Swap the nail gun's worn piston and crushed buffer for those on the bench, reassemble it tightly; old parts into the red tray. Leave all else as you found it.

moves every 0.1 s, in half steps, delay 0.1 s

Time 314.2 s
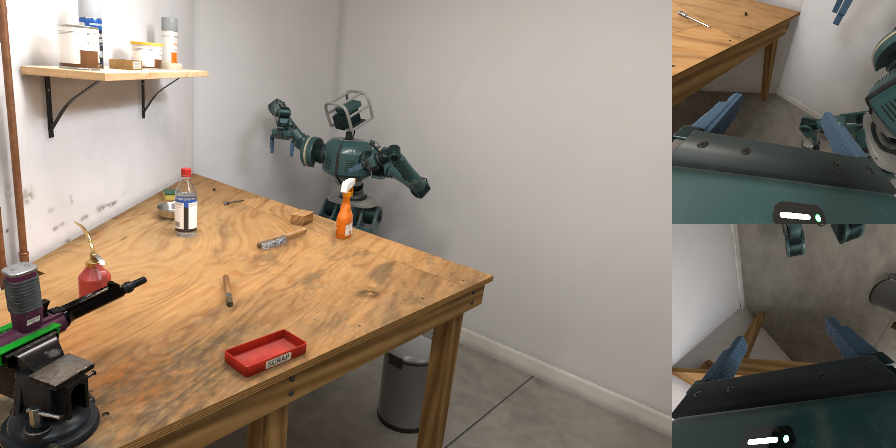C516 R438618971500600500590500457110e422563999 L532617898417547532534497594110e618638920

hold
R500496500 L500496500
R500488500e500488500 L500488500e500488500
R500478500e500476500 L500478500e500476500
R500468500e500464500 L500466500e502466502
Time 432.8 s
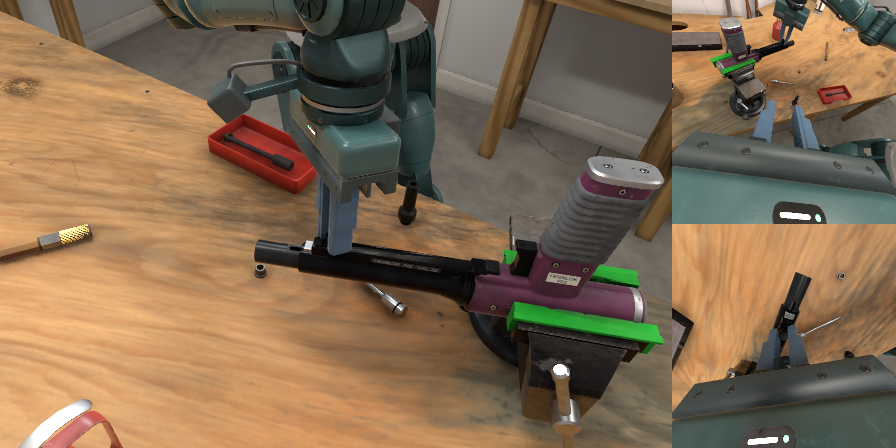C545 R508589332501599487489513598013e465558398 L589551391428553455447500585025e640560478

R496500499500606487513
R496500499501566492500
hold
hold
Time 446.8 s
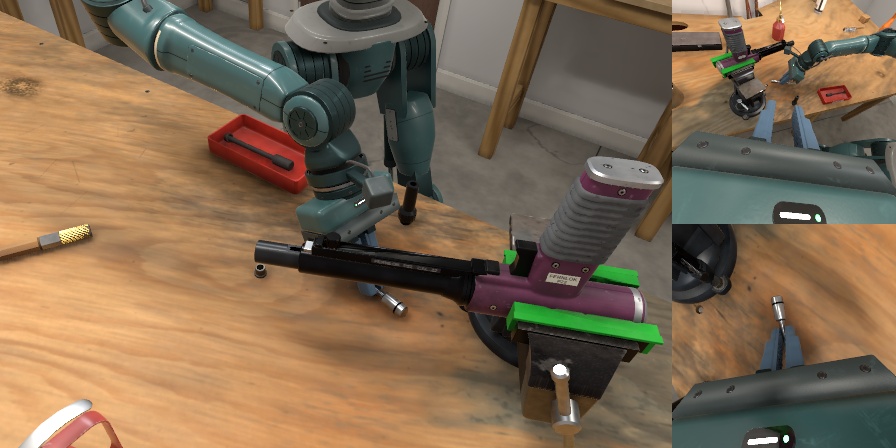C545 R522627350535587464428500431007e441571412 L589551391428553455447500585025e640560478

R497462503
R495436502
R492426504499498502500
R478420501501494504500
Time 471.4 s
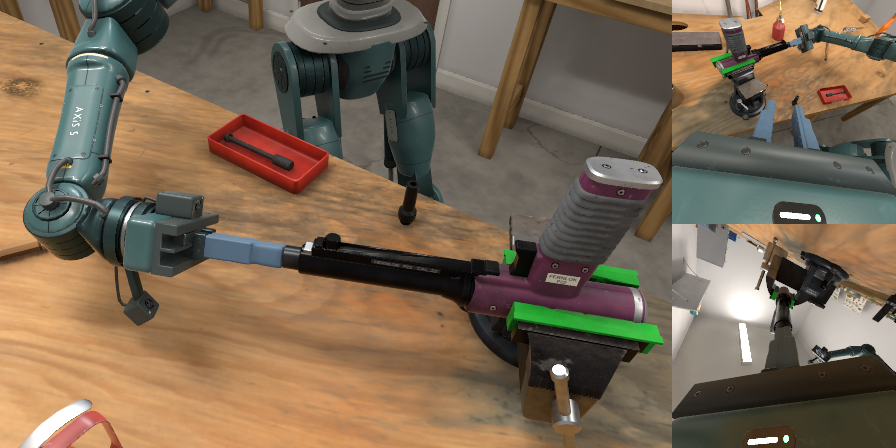C545 R497596334599497484514561578000e440575415 L589551391428553455447500585025e640560478

R511498498
R513498498
R502500501500500500500
hold
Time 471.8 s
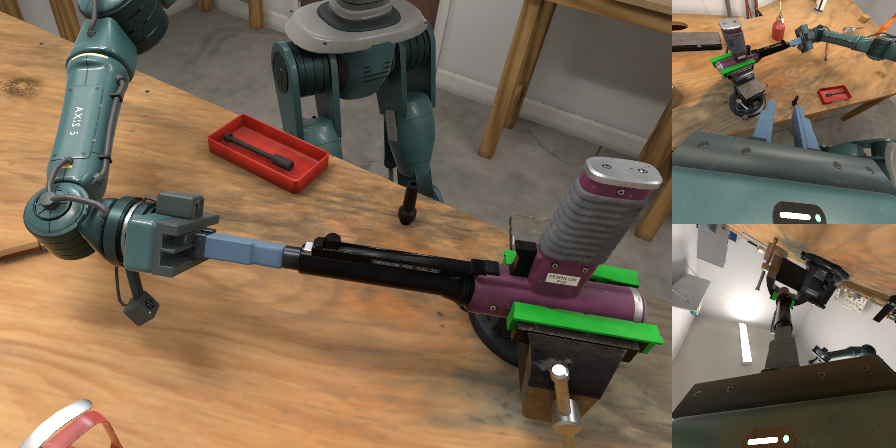C545 R497596334599497484514561578000e440575415 L588551391428553455447500585025e639560478

hold
hold
hold
hold
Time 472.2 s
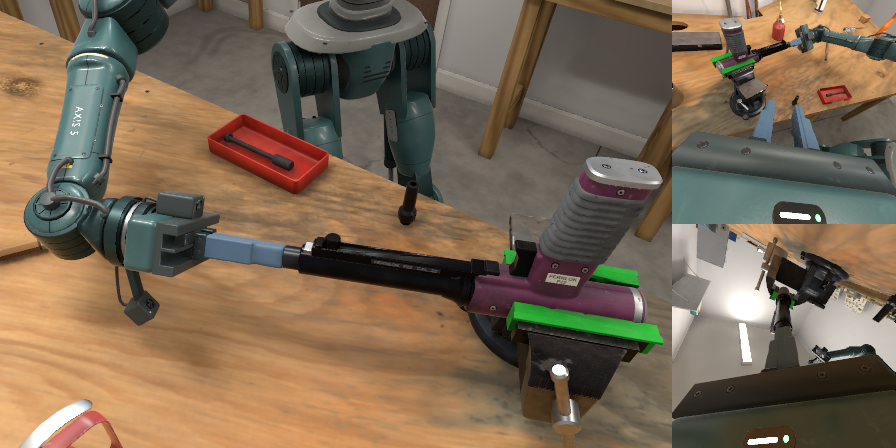C545 R497596334599498484514561578000e440575415 L589551391428553455447500585025e640560478

R500498500
R483498507497498501500
R467494514493492502510
R486484527480480510507
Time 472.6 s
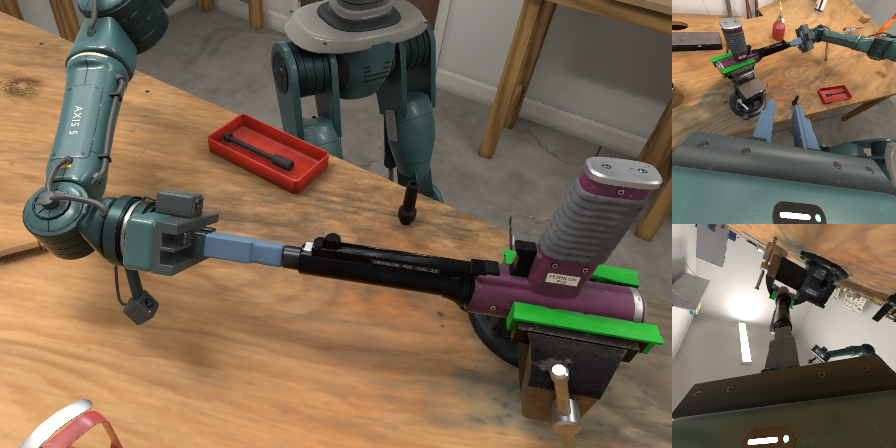C545 R494595335599498486512563577000e440575415 L589551391428553455447500585025e640560478

R521472542463466519508
R544468550454458522500
R550468550450456520504
R550470550448454520500
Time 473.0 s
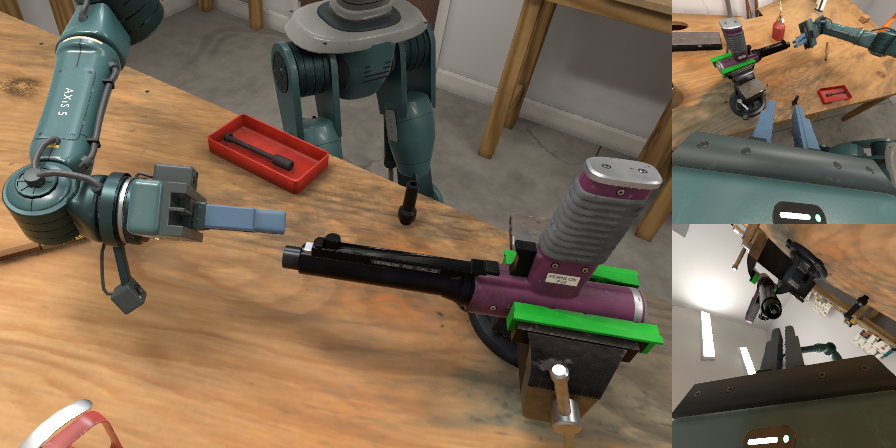C545 R499590344599510509487581557009e440570412 L589551391428553455447500585025e640560478

R546472549449452518504
R542476547450452514500
R541480547448450513503
R537486545447450511500
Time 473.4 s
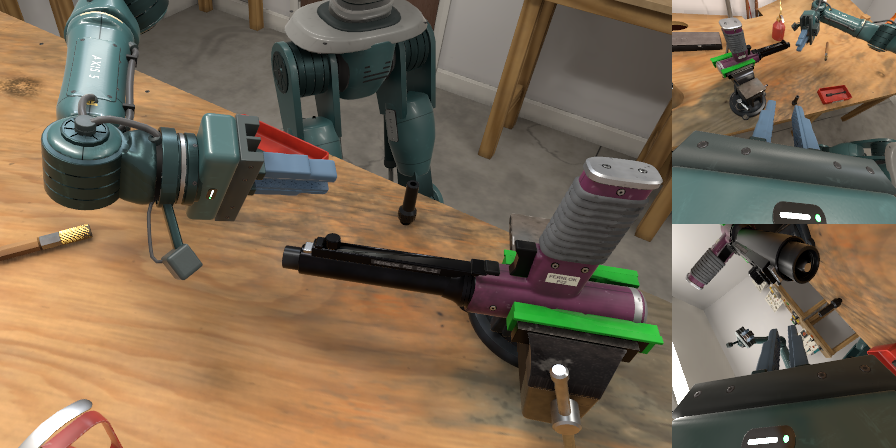C545 R510584355587533537462592507016e444565408 L589551391428553455447500585025e640560478

R535490545448450509503
R533496544449448507500
R530498541449446507504
R529504538451444506500
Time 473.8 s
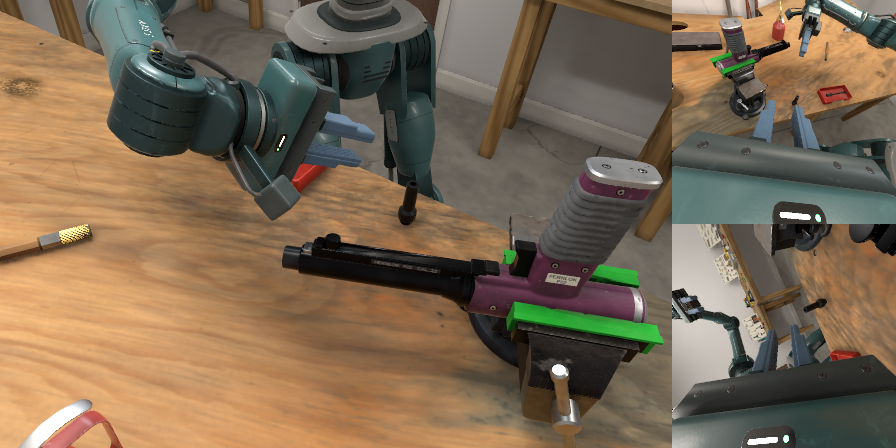C545 R516583363570552549462585463023e448562405 L589551391428553455447500585025e640560478

R528510535451444506503
R526516533452442504500
R524520532452442504503
R526526528452440504500
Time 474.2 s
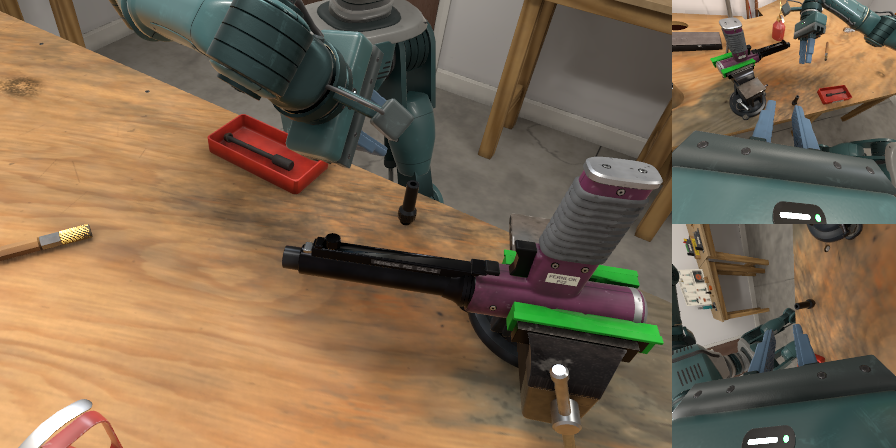C545 R522585371545573551485562423029e453561402 L589551391428553455447500585025e640560478

R525530526454440505503
R523534523456440505500
R522536523456438505504
R522538521455438507500
